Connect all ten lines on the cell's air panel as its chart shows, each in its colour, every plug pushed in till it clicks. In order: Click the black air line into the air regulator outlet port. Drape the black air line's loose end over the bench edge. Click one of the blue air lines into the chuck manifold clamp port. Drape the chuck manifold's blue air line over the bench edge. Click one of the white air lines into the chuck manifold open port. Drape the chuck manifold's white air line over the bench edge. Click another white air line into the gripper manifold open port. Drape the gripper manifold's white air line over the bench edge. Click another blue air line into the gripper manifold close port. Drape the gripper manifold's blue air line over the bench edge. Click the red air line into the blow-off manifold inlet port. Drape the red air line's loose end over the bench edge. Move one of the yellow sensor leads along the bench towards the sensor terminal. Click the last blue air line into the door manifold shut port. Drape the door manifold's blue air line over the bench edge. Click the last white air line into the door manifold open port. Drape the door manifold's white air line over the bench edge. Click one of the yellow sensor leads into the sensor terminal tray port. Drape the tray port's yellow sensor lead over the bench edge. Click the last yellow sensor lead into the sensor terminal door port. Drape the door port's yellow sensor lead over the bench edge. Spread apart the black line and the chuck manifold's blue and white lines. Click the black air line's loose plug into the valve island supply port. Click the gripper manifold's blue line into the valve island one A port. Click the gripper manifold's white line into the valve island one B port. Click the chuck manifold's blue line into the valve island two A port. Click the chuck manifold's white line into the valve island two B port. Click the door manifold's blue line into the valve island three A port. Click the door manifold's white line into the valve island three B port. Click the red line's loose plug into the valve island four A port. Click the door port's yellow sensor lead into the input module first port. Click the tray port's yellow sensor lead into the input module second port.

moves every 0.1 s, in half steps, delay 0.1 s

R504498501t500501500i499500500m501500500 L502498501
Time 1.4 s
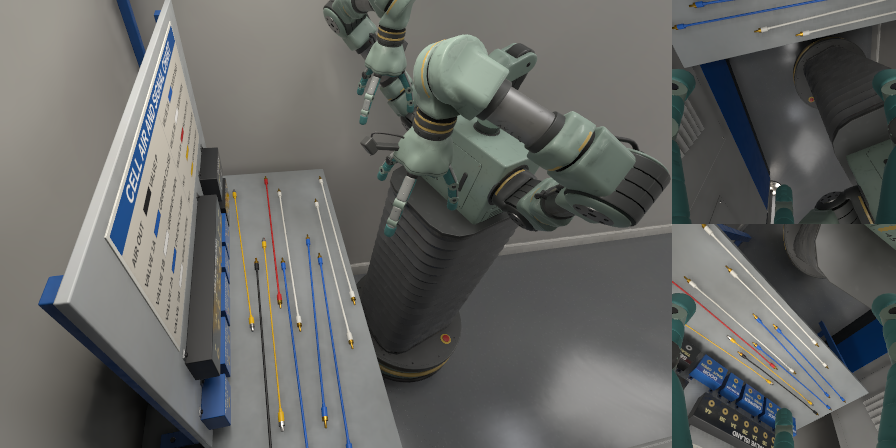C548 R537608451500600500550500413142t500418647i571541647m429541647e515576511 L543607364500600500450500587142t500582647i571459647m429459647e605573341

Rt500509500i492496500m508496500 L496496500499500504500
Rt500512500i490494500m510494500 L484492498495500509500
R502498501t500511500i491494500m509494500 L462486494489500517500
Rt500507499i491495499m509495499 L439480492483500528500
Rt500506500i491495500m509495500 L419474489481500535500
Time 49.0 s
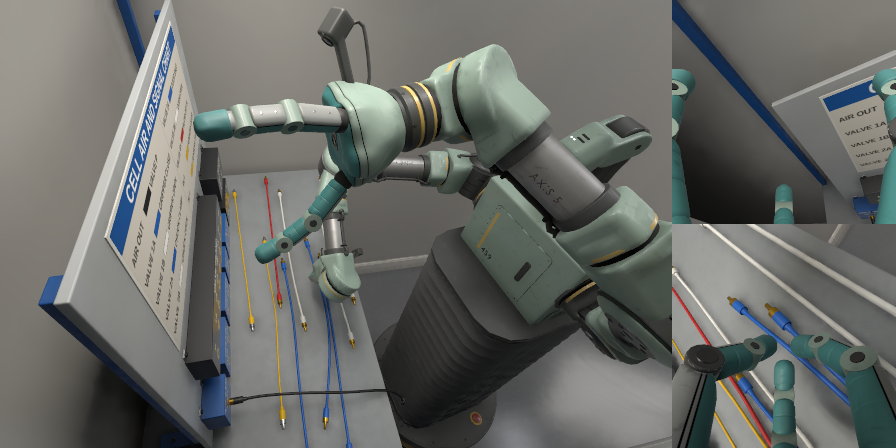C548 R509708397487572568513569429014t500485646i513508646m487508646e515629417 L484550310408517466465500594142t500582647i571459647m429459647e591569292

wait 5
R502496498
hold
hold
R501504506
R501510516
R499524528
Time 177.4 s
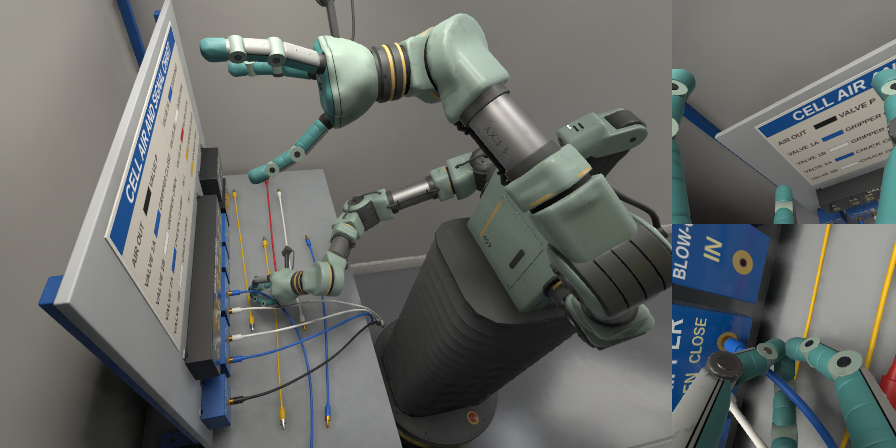C548 R464707374421559518558581487000t500494648i507505648m494505649e536681428 L480550338404517480480500598142t500582647i571459647m429459647e582569305

R533426515496490494500t500505498i494496498m505496497
R545402520496486492500t500515492i483490489m518489488
R553384524494482490500t500528482i469481473m534480471e487474534
R561372526492480488500t500538469i458475452m544473450e485468531
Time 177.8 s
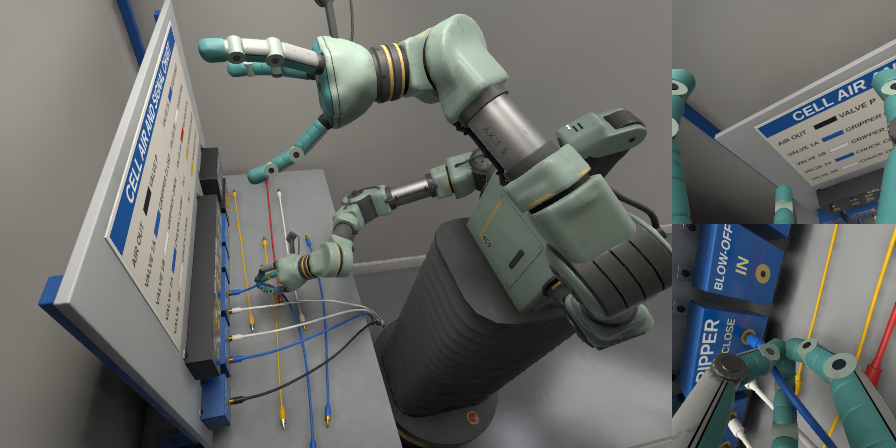C548 R470693377423563510563577490000t500496648i505505648m494505649e535679434 L479550338404518480480500598142t500582647i571459647m429459647e582569305

R563368526492480488500t500539465i457473446m546472443e479456527
R565374524494482488500e471426537
R569386524494484488500e462378561
R579410525494492486500t500537467e463344575
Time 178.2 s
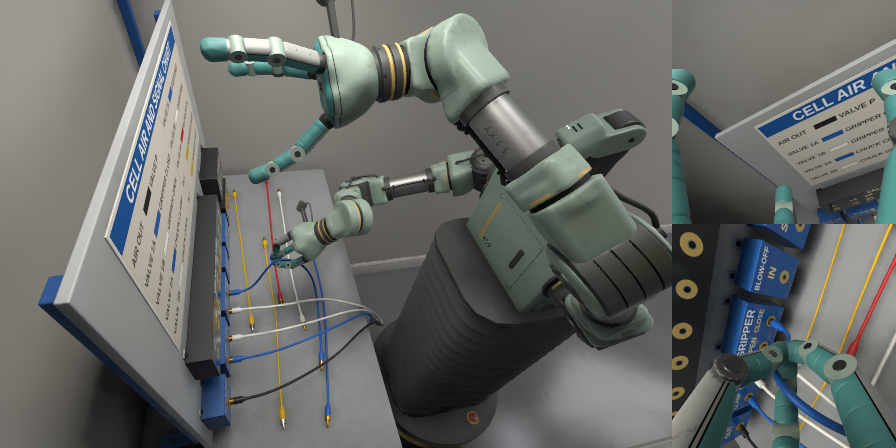C548 R481672380427568498568573494000t500498647i505506648m495506649e531668441 L480550338404517480480500598142t500582647i571459647m429459647e582569305

R591440525497498482500e475336575
R609476526497508480500e488352558
R619502524497514478500e499372536 Le492504504
R627522525499520476500e501396516
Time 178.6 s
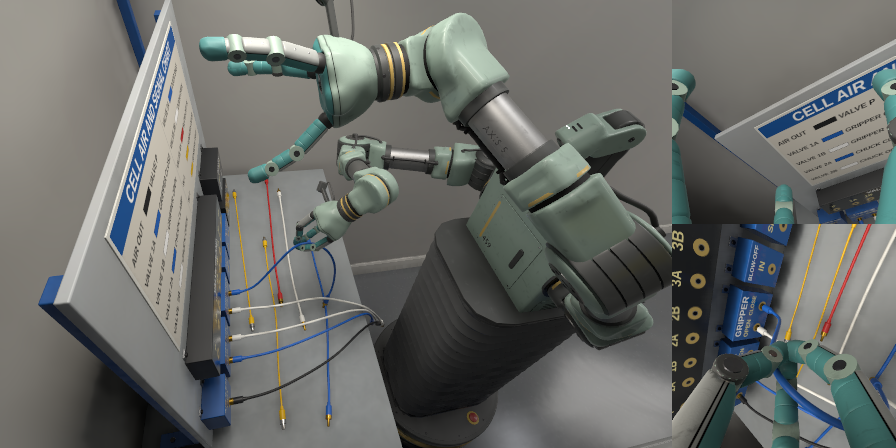C548 R498666385434575498575566491000t500498647i505506648m495506649e527640452 L480550339404518480480500598142t500582647i571459647m429459647e582571306

R627524525499520474500
R627532523499520474500
R623540522499520474500
R611550518499518470500
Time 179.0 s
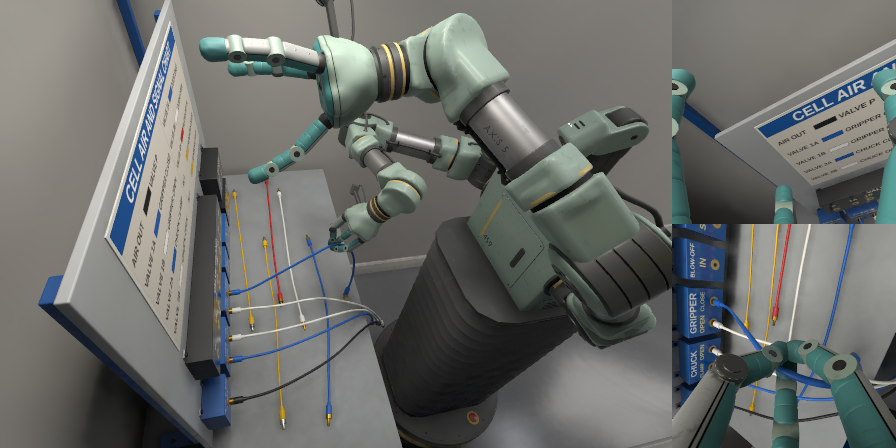C548 R519672389445584504582554481000t500498647i505505648m495505649e528625452 L479550338404518480480500598142t500582647i571459647m429459647e582569305

R596562515497516468500e496520494
R578580511493512464500e496568506
R562596508491510462500e497604518
R550604506491508460500e503628528
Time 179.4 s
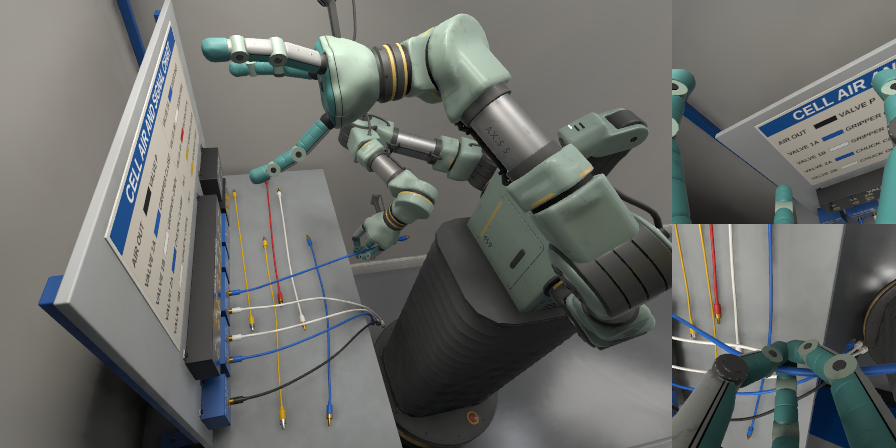C548 R534686392464593506589536473000t500498647i505506648m495505649e528632452 L480550338404517480480500598142t500582647i571459647m429459647e582570305

R546606506491508458500e511632536
R544598506491506462500e519622537
R540586503493506468500e523610531
R532562503495504478500e521584523
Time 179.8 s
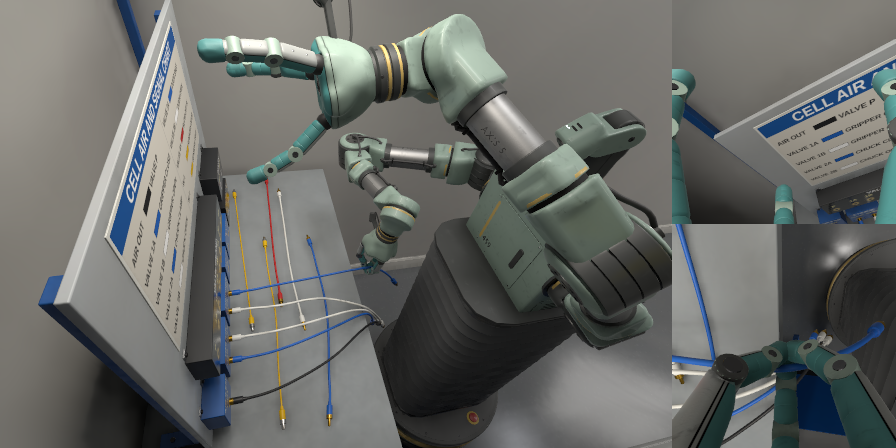C548 R541704392486599502593514467000t500498647i505505648m495505649e530652457 L479550338404518480480500598142t500582647i571459647m429459647e582570305

R522542501497502484500e517560515
R512520500e510530512
R504508498498500496500
hold
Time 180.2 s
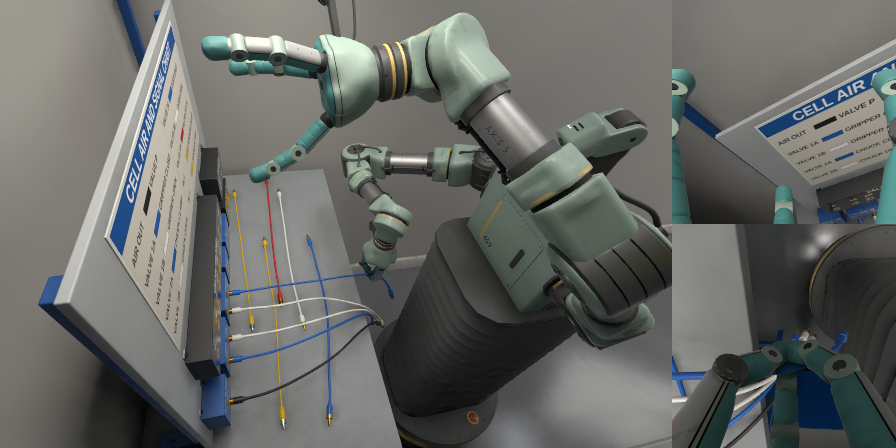C548 R544710393494600501594506466000t500498647i505505648m495505649e532660459 L480550338404517480480500598142t500582647i571459647m429459647e582570305

hold
hold
R504496500
Rm544472445
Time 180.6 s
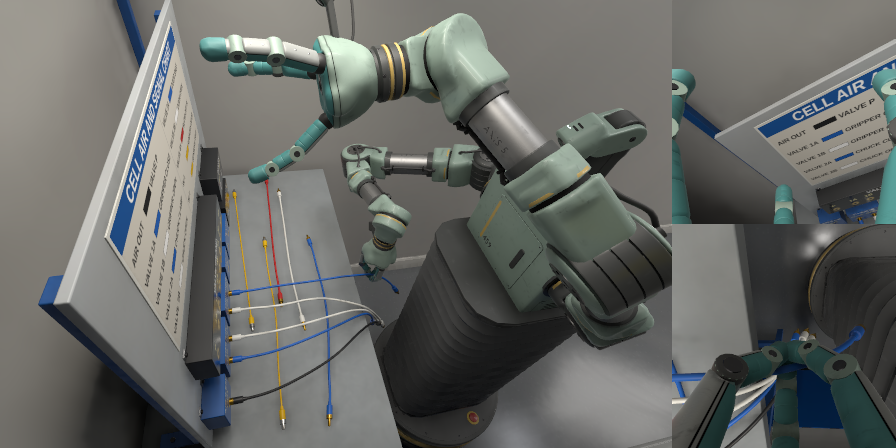C548 R544710392494600500594506466000t500498647i505506648m495505649e532660459 L480550338404517480480500598142t500582647i571459647m429459647e582570305

R504500500t500531474i462475457m540474454
R502504498498500500500t500507490i484488482m518487480
R504510496494500500500t500479499i515506497m486506496
R502516494490500498500t500475500i524513500m476513499
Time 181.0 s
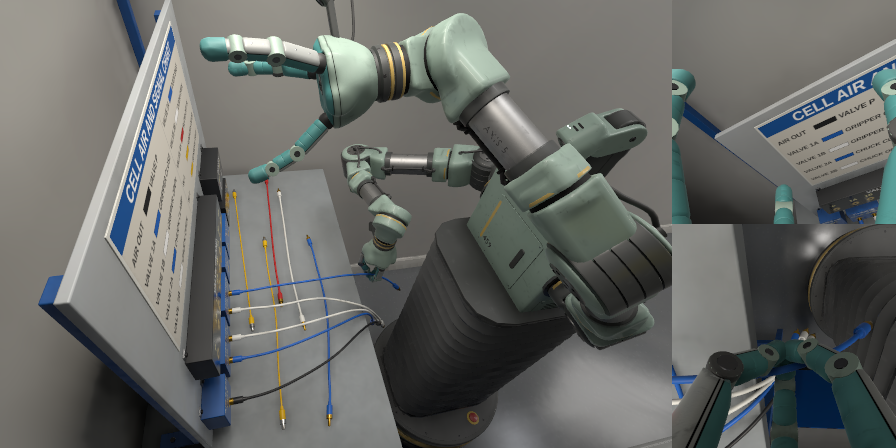C548 R544711392494600499594505466000t500492645i507504644m493504645e533661460 L480550338404517480480500598142t500582647i571459647m429459647e582570305

R504524494488500498500t500474502m473516500
R502526494486500498500m477514500
R504528494486500498500m485509498
R504528494486500498500m491506499
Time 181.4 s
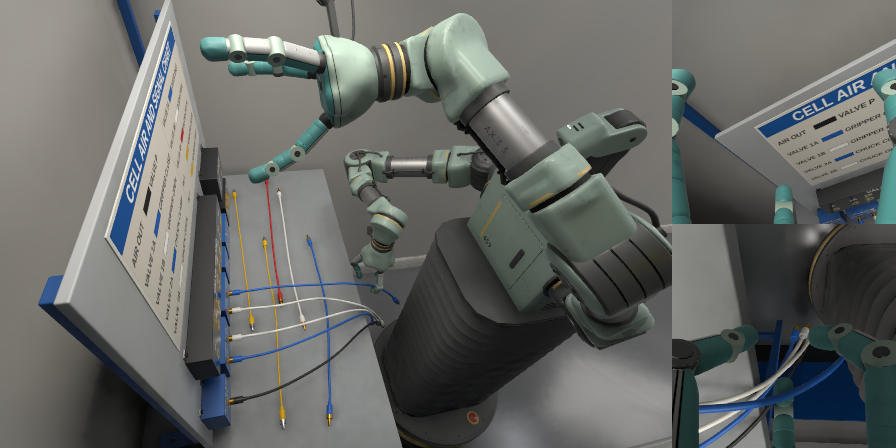C548 R545715391496600492594501466055t500466647i528516647m465520645e536669464 L480550338404517480480500598142t500582647i571459647m429459647e582570305

R504528494486500498500m496503500
R504528494486500498500m501500501
R502528494486500498500m503498501
R502528494486500498500m508495501
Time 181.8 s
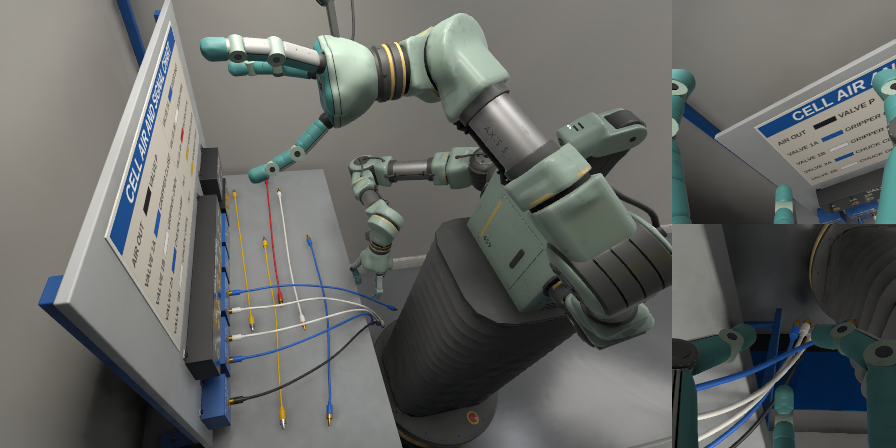C548 R545721390498599483594496466058t500466647i529517647m462522646e542677468 L480550338404517480480500598142t500582647i571459647m429459647e582570305

R502520496486500500500m508495501e535544519
R502504496488500500500
R502472496490500500500
R500436496t500498501
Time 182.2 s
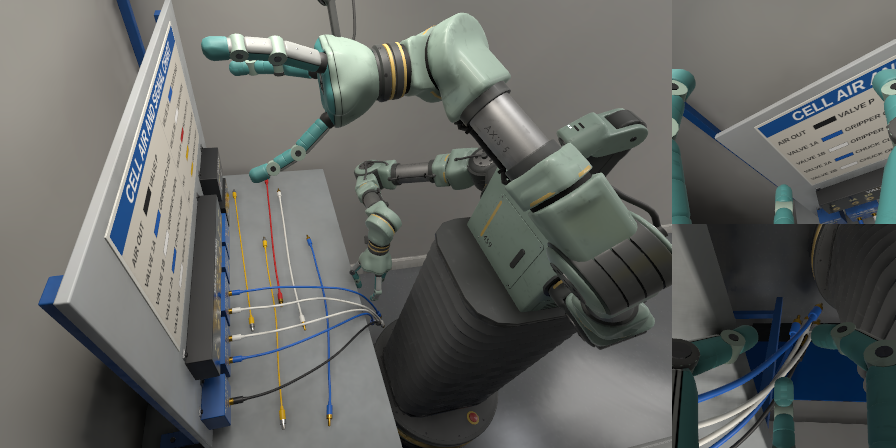C548 R545722389499597476594493466052t500467646i529517647m470517646e546682471 L480550339404517480480500598142t500582647i571459647m429459647e582570305

R500402496
R502382498
R504378498e454402488
R504378498
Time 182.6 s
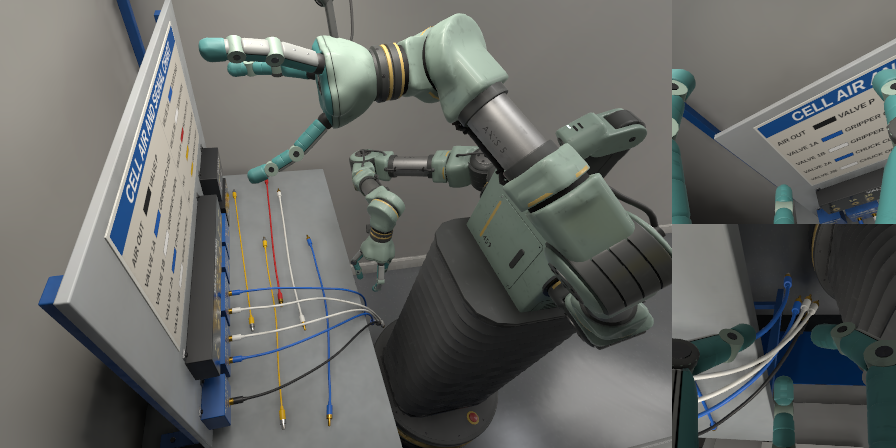C548 R545704389498597475594493466052t500466647i529517647m470517647e538667470 L479550338404518480480500598142t500582647i571459647m429459647e582570305

R504396498
R504420498
R504450500
hold
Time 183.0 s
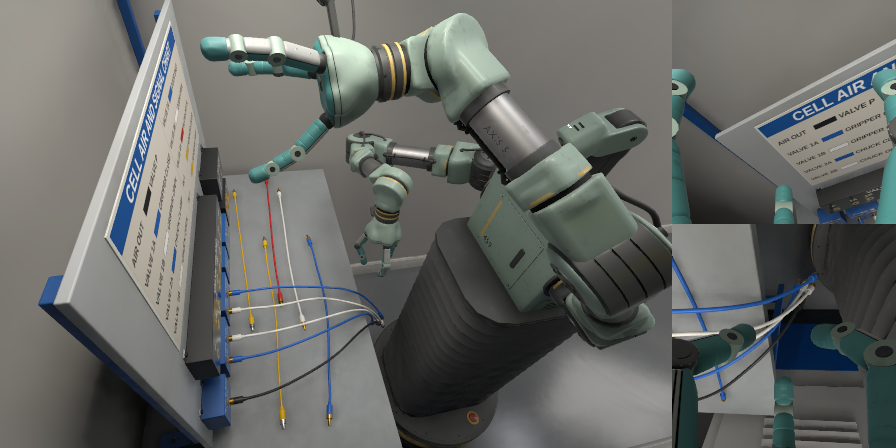C548 R545689389498597475594493466052t500466647i529517647m470517647e534653469 L480550338404517480480500598142t500582647i571459647m429459647e582569305

R502490500
hold
hold
R502498498
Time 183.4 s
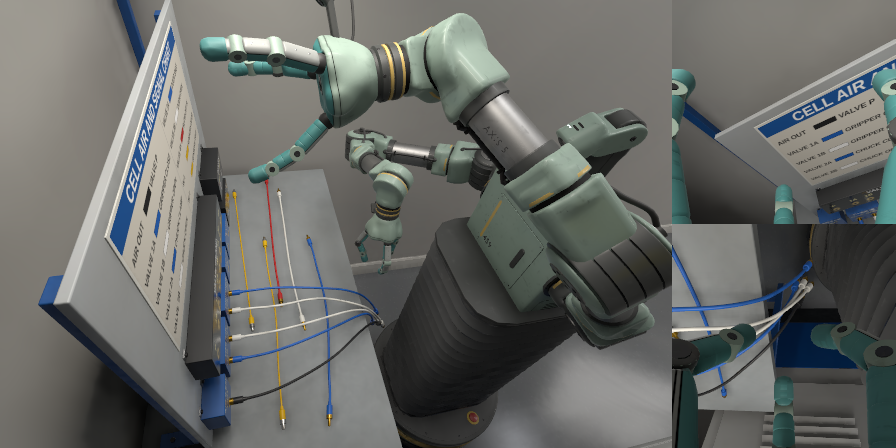C548 R545688389499597475594492466052t500466647i529517647m470517647e534652469 L480550338404517480480500598142t500582647i571459647m429459647e582569305

hold
hold
hold
hold
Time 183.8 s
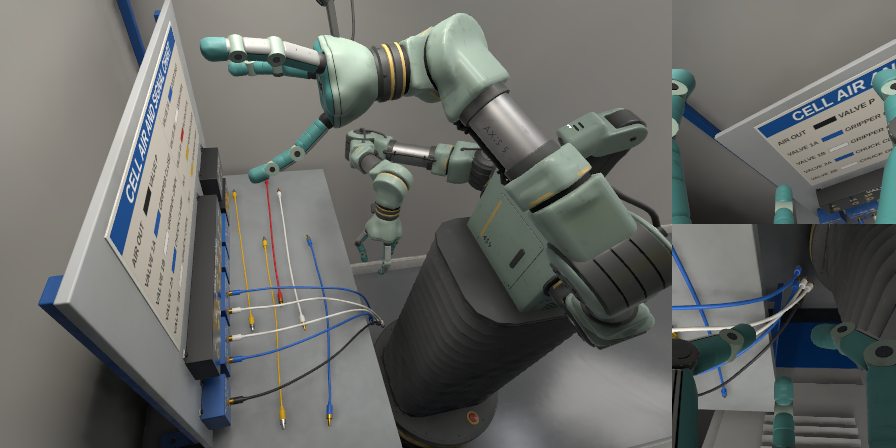C548 R545688389499597475594492466052t500466647i529517647m470517647e534652469 L480550338404517480480500598142t500582647i571459647m429459647e582569305

hold
hold
hold
hold
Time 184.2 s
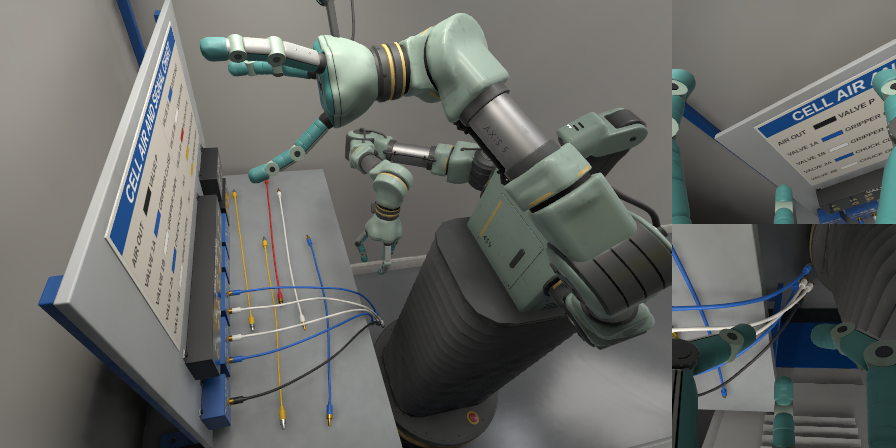C548 R545688389499597475594492466052t500466647i529517647m470517647e534652469 L480550338404517480480500598142t500582647i571459647m429459647e582569305

hold
hold
hold
hold
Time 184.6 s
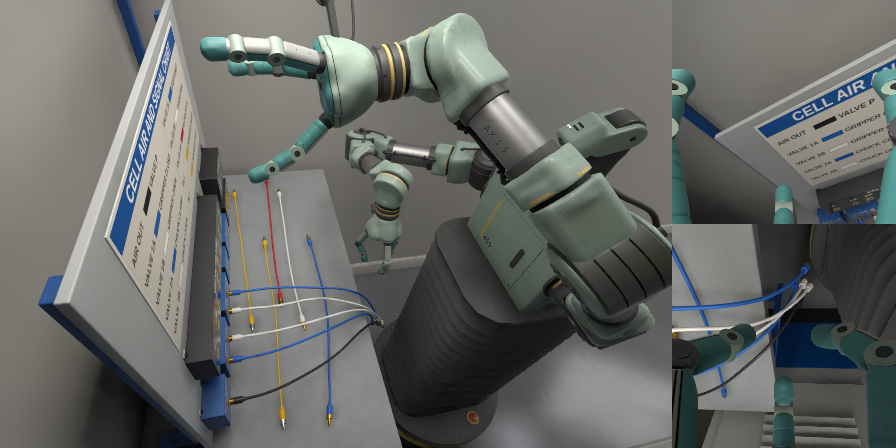C548 R545688389499597475594492466052t500466647i529517647m470517647e534652469 L480550338404517480480500598142t500582647i571459647m429459647e582569305

hold
hold
hold
hold
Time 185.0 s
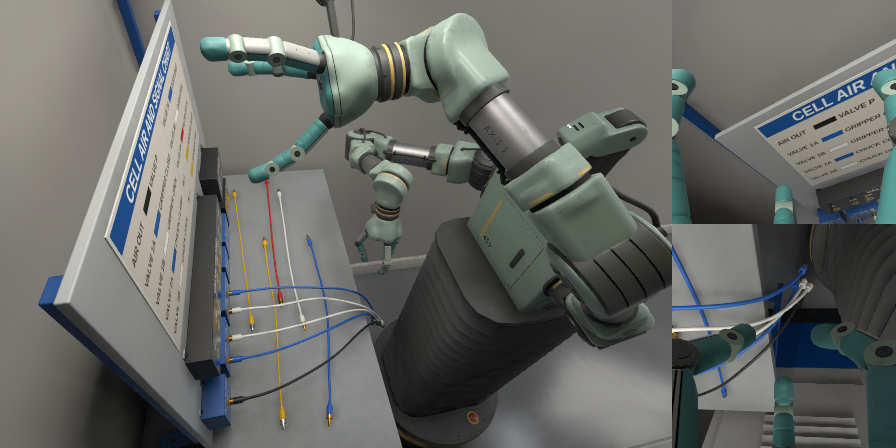C548 R545688389499597475594492466052t500466647i529517647m470517647e534652469 L480550338404517480480500598142t500582647i571459647m429459647e582569305

hold
hold
hold
hold
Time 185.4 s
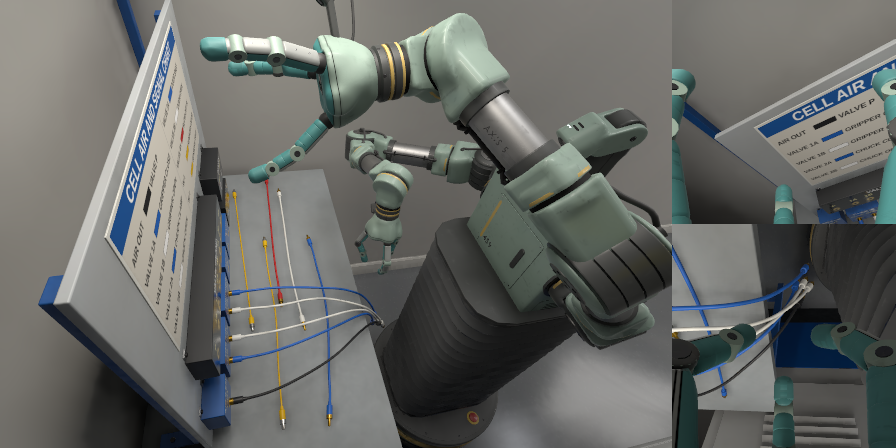C548 R545688389499597475594492466052t500466647i529517647m470517647e534652469 L480550338404517480480500598142t500582647i571459647m429459647e582569305

hold
hold
hold
hold
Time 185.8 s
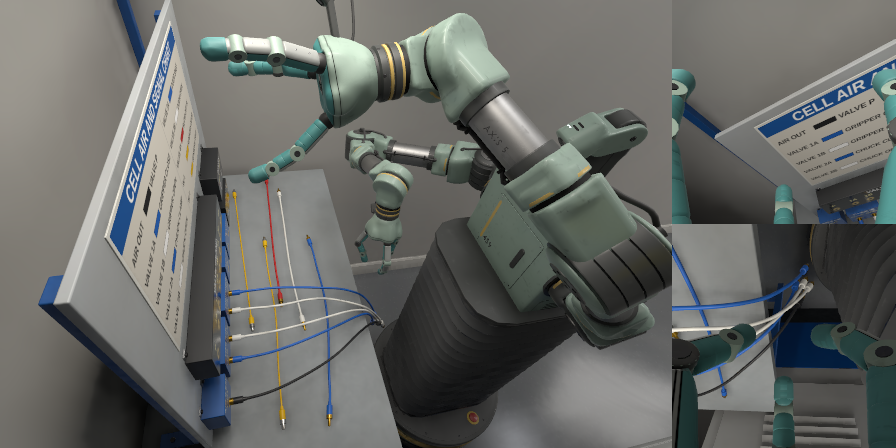C548 R545688389499597475594492466052t500466647i529517647m470517647e534652469 L480550338404517480480500598142t500582647i571459647m429459647e582569305

R496498506502502500500t500503500i498499500m501499500
R486498513506504502500t500511500i490494500m509495500
R469498531514510504500t500513499i489493499m510494500
R452498544520514507500t500513499i488493499m511494500
R436498562528518509500t500506500i495497500m510494500
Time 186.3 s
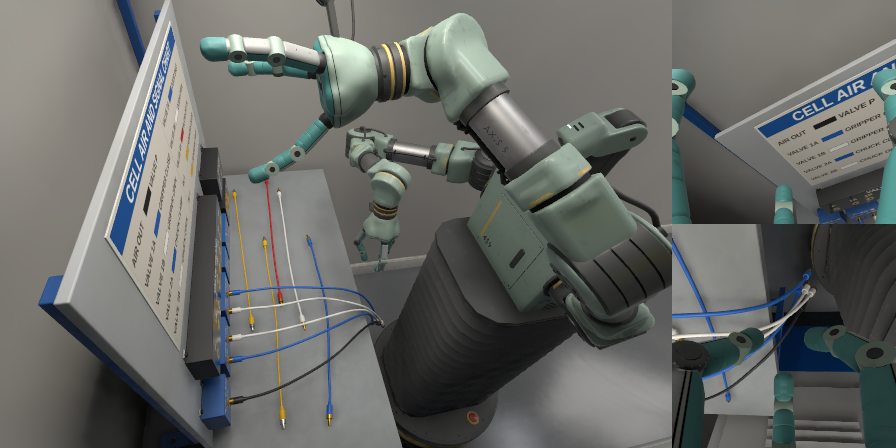C548 R541689392497598480593495463032t500477647i520511647m478512647e534649471 L480550338404517480480500598142t500582647i571459647m429459647e582569305

R423498573532520511500t500504500i496498500m505498500
R415498581536522513500t500503500i497498500m505498500e505466518
R411500585536524513500t500509496i488493494m511494494
R411502585536526513500t500502500i498499500m502499500
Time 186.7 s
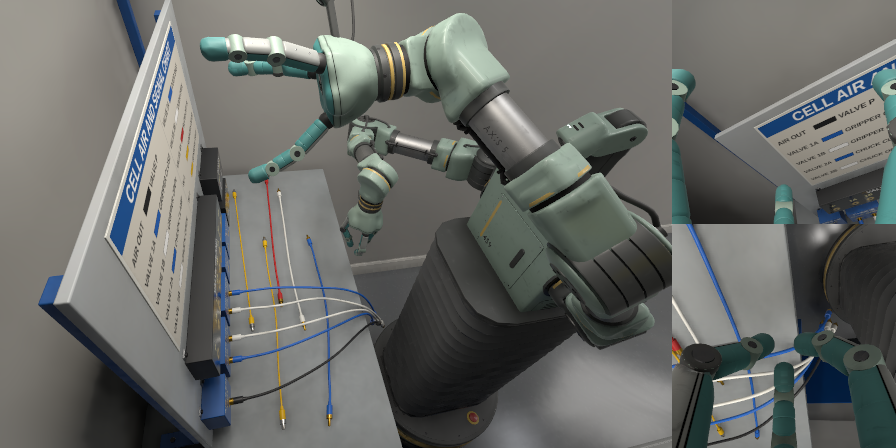C548 R528689406489599499587509452017t500484646i514508646m486509647e536643475 L480550338404517480480500598142t500582647i571459647m429459647e582570306

R411502585534528513500t500507497i490495495m510494495
R411502585529530515500t500496502i504502502m497502502
R411506583525532515500t500497502m496502502
R411508585523534517500i506503503
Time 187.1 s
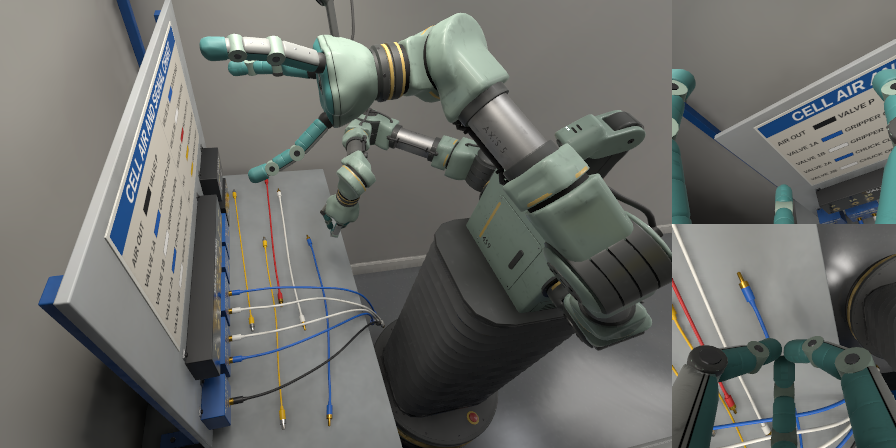C548 R511690421484597520577525441007t500487645i509505644m491505644e537639478 L480550339404517480480500598142t500582647i571459647m429459647e582570306

R411510585521534517500
R411510585519534517500i501501501e500520498
R413510583519534517500
R413510583519534517500
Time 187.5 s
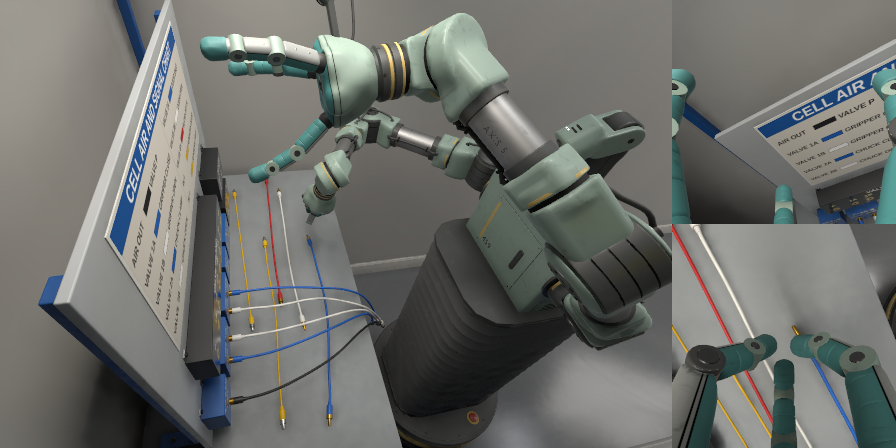C548 R495692437481592535561539431014t500485647i513507647m487507646e538640479 L480550339404517480480500598142t500582647i571459647m429459647e582570305

R415512583519532517500
R417516585519530515500
R419518589517526515500
R423520591515522515500
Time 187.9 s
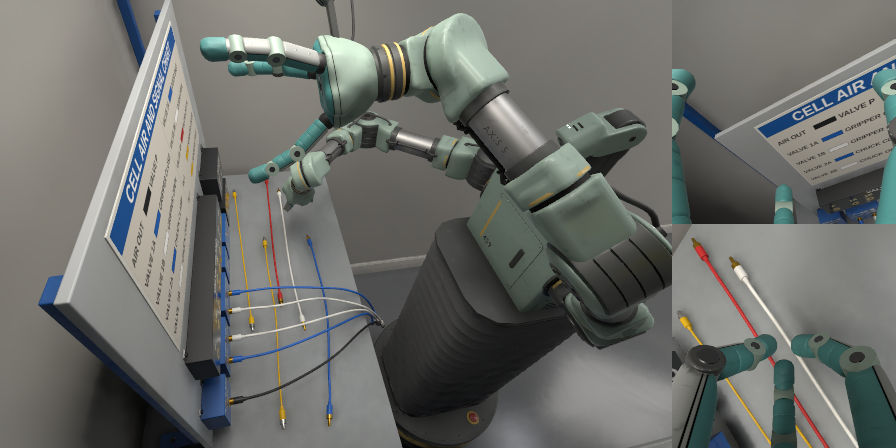C548 R480694452482585549543552426015t500485647i513508647m487508646e537645476 L480550338404517480480500598142t500582647i571459647m429459647e582570305

R427522593515520515500
R429524594513518514500
R431526592513518514500
R437528584514516512500
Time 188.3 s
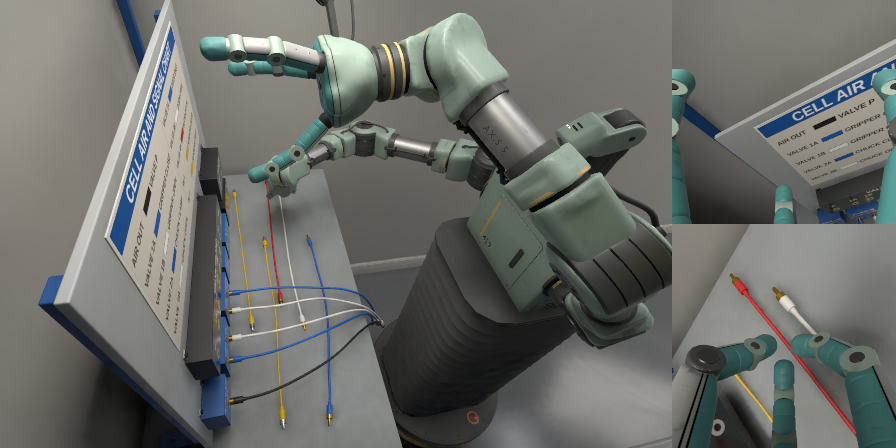C548 R466699470483579559529561426015t500485647i513508647m487508646e536651473 L480550339404517480480500598142t500582647i571459647m429459647e582570305

R447532574514514510500
R462532559512510510500
R476532545508508508500
R489526528506504506500
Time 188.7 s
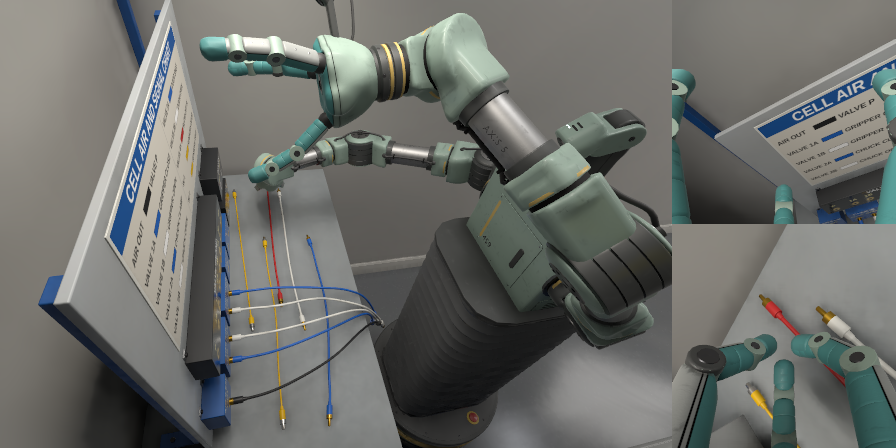C548 R457704483485574566519568429015t500485647i513508647m487508646e533654466 L479550338404518480480500598142t500582647i571459647m429459647e582570305

R496518514504502504500
hold
hold
hold
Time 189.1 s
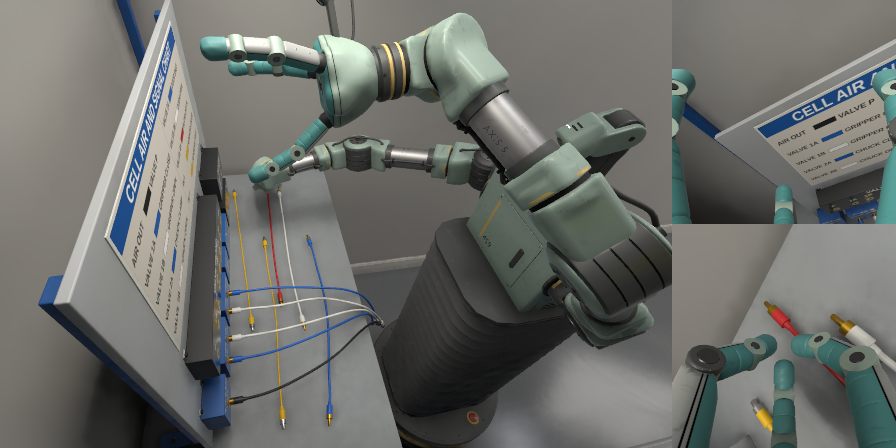C548 R456708486484572568516570430015t500485647i513508647m487508646e533655465 L480550339404517480480500598142t500582647i571459647m429459647e582569305

R504496498
hold
R504496500
R504502506500502500500
R502510514
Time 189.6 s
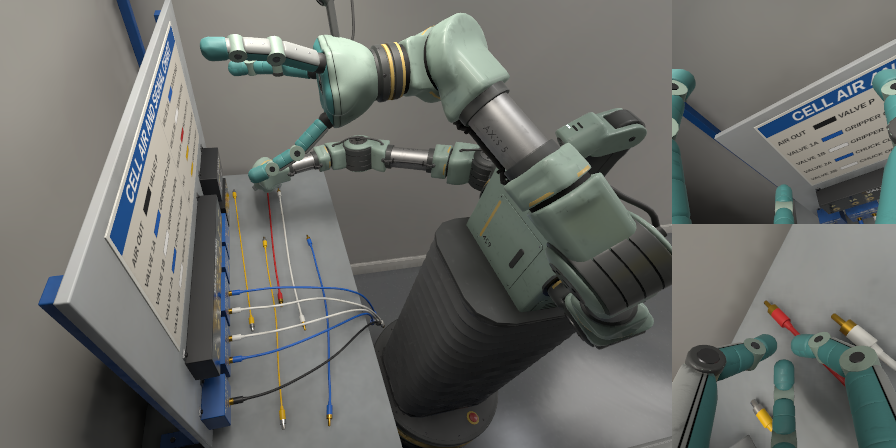C548 R455708487484572568516569430015t500485647i513508647m487508646e533656465 L480550339404517480480500598142t500582647i571459647m429459647e582569305

R501522526
R499530536500502500500
R499536536
R499534528
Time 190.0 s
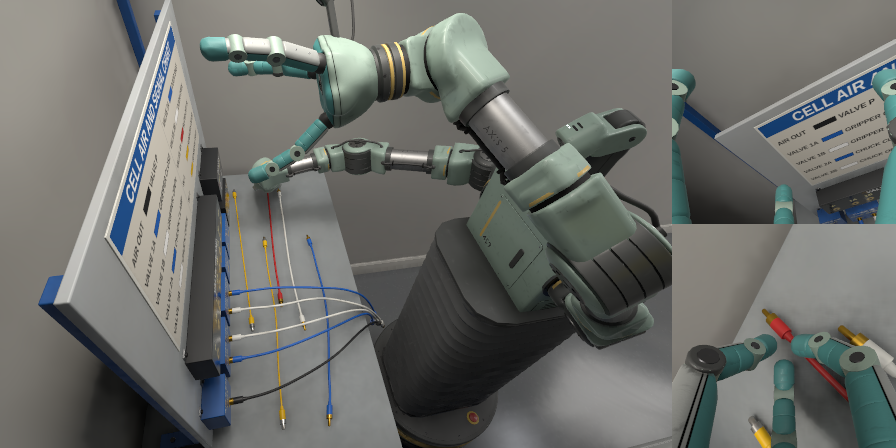C548 R455714492486572568515569430015t500485647i513508647m487508646e532658462 L480550339404517480480500598142t500582647i571459647m429459647e582570305

R501526516
R504516504500500502500
R506506500
hold
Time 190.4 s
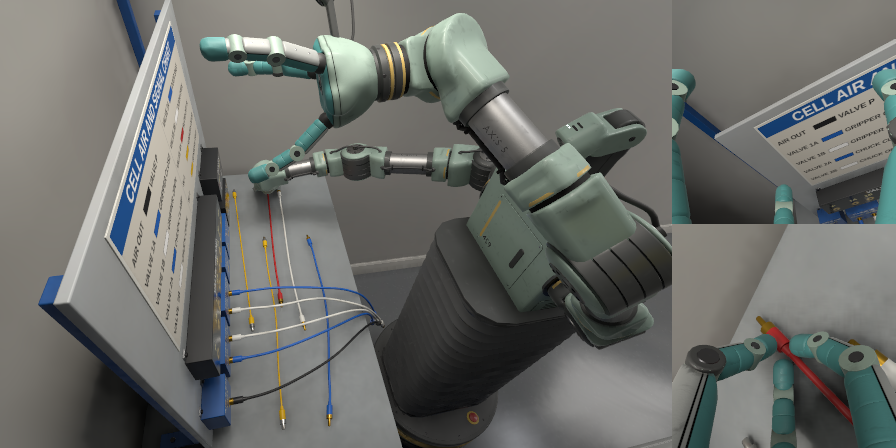C548 R454717494485572568515569430013t500485647i513506646m487506646e532659459 L480550338404517480480500598142t500582647i571459647m429459647e582569305

Rm499502501
Ri501503501
Ri501504501m499503501
Rt500505500i497501501m502501501
R506504498t500506500i496500501m503500501
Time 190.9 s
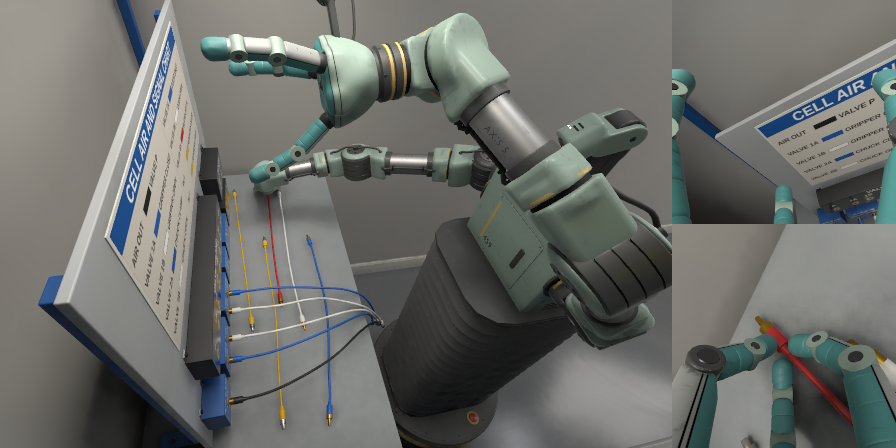C548 R454717494485572568515570430013t500485647i513505646m488506646e532659459 L480550338404517480480500598142t500582647i571459647m429459647e582570305

R506506498t500506500i496500501m504499501
R508508498t500500499i500502500m504499500
R508512498m505499500
R508514500t500504498i497501499m502500499
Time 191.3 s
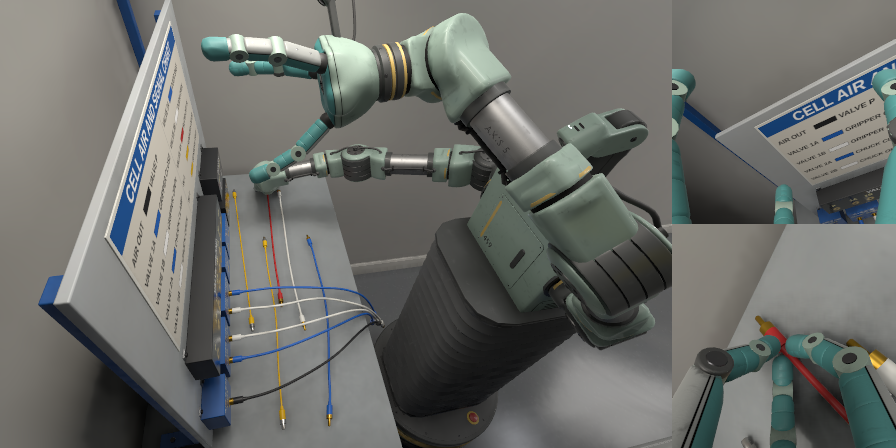C548 R454718494485572568515570430007t500487648i511504646m491503647e532660458 L480550338404517480480500598142t500582647i571459647m429459647e582570305

R508514500t500510496i491498496m507498496
Ri491499497
hold
hold
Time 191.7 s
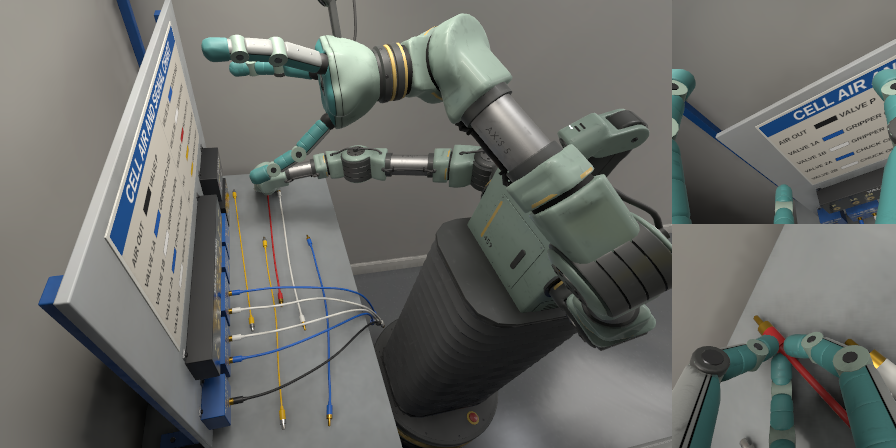C548 R454718494485571569514570430006t500486647i511502646m491502646e532660457 L480550338404517480480500598142t500582647i571459647m429459647e582570305

hold
hold
hold
R506508500
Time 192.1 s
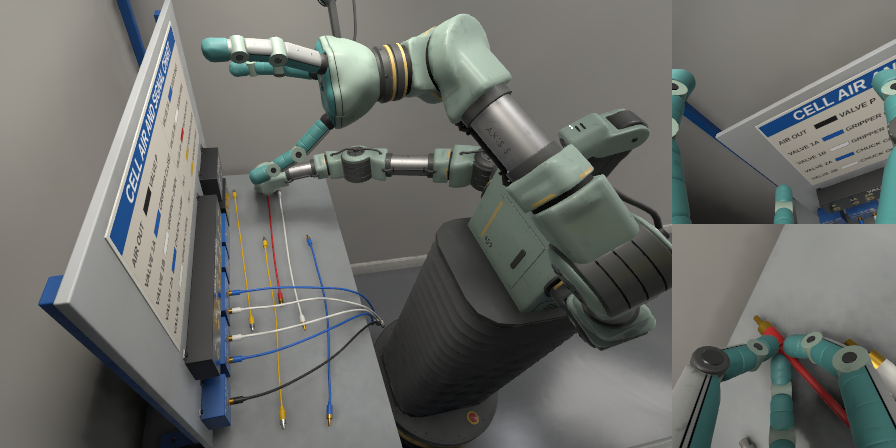C548 R454718494485571569514570430006t500486647i510502646m491502646e532660457 L480550338404517480480500598142t500582647i571459647m429459647e582570305

R506500500
R506486500
R508472498
R508454490498496500500
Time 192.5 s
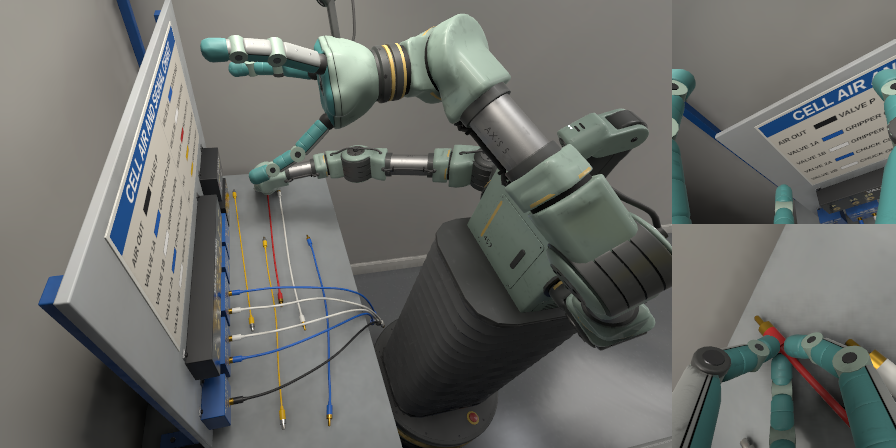C548 R454717494485572568515570430004t500490646i510504646m491503646e532659459 L479550338404518480480500598142t500582647i571459647m429459647e582570305

R511442476500490500500
R514436456500482500500t500504499i491497496m508497496
R516440435502472500500t500505498i490496495m509496495
R519444417502464500500i489495494m511496494
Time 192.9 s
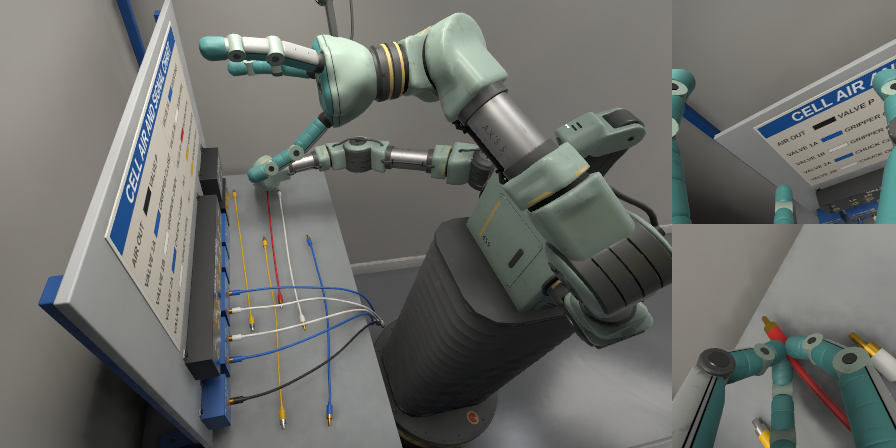C548 R455709490481572567520570431001t500494645i510504646m491503646e535656469 L480550339404517480480500598142t500582647i571459647m429459647e582569305

R519450405502458502500t500503499i491497496m508497496e519484543
R520452399502454502500t500502499i493498496
R520456395504454502500
R524464393504452500500
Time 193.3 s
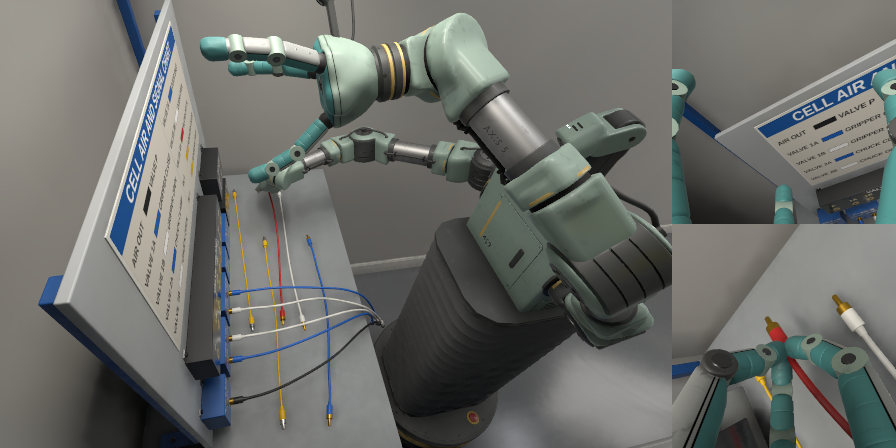C548 R457700474463570561536571439000t500495645i510504646m491503646e538653477 L479550339404518480480500598142t500582647i571459647m429459647e582570305

R526470389502454500500
R528480387502452502500
R530488385502454502500
R532494383502452502500
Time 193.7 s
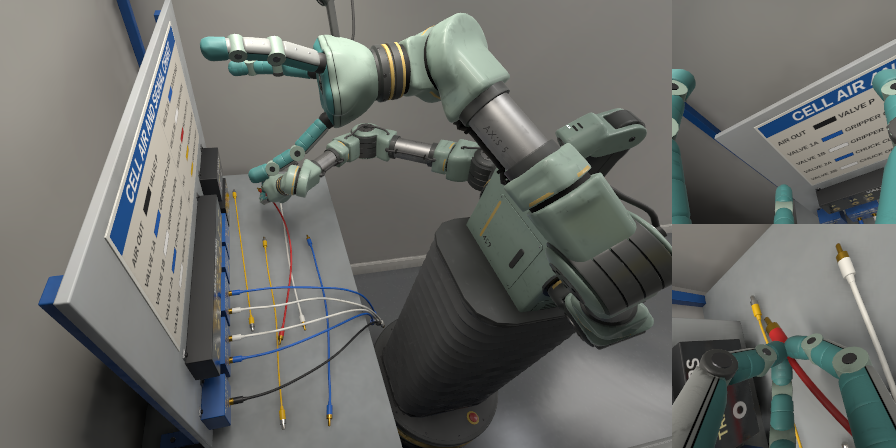C548 R460696454447569549550573453001t500495645i510504646m491503646e539653478 L480550338404517480480500598142t500582647i571459647m429459647e582570305

R534496383502452502500
R534498383502452502500
R532498383502452502500
R526500385500452502500
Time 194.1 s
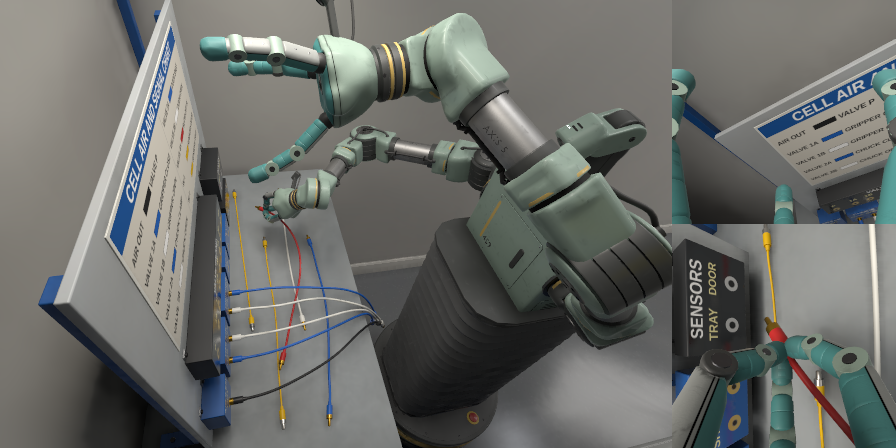C548 R465696434434567533561574470000t500495645i510504646m491503646e538655476 L480550339404517480480500598142t500582647i571459647m429459647e582570305

R522500389500454502500
R516504392500454502500
R512504394500454500500
R508506398500454500500e487504470
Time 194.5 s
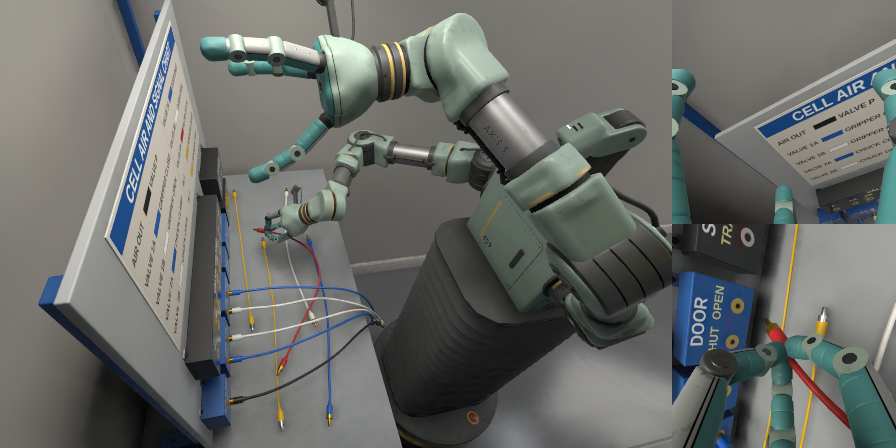C548 R468696414427567514566575488000t500495645i510504646m491503646e536657471 L480550339404517480480500598142t500582647i571459647m429459647e582570305

R503506402500454500500
R495508418500460502500
R486510431500464502500
R480512455500474500500
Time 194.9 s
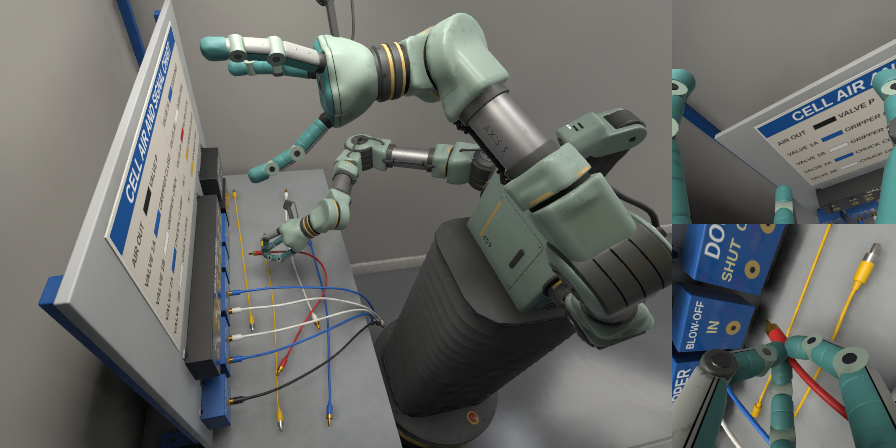C548 R468698397426567494566575506000t500495645i510504646m491503646e534658467 L480550338404517480480500598142t500582647i571459647m429459647e582570305

R475512471500480500500
R479510485500488500500
R484506493
hold
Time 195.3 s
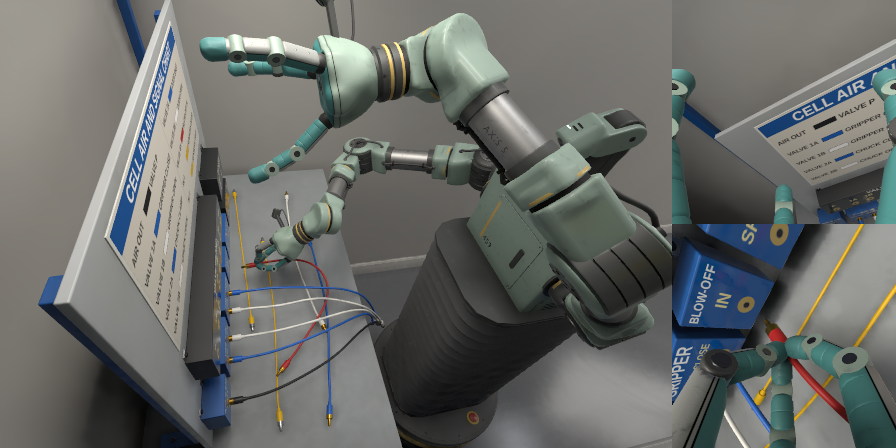C548 R463701392427567486565574514000t500495645i510504646m491503646e534658465 L479550338404518480480500598142t500582647i571459647m429459647e582570305

R500498498498498500500
hold
hold
hold
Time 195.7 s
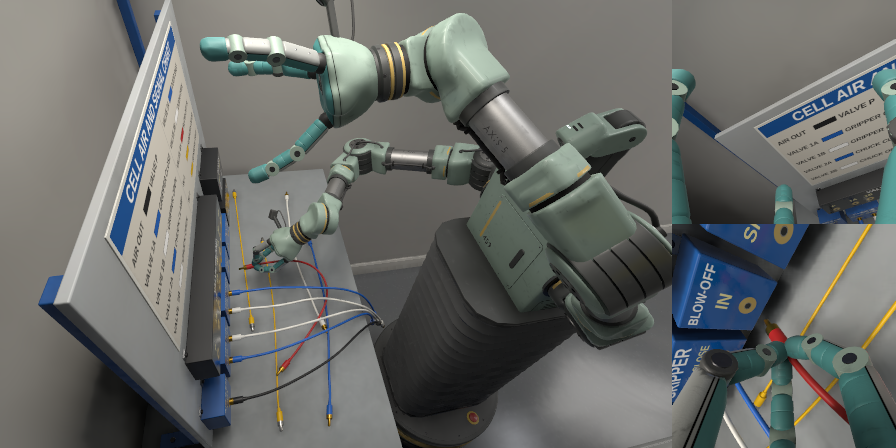C548 R463701392427567485565574514000t500495645i510504646m491503646e534658465 L480550338404517480480500598142t500582647i571459647m429459647e582570305

hold
hold
R498498498500502504500
R494498498500502510500
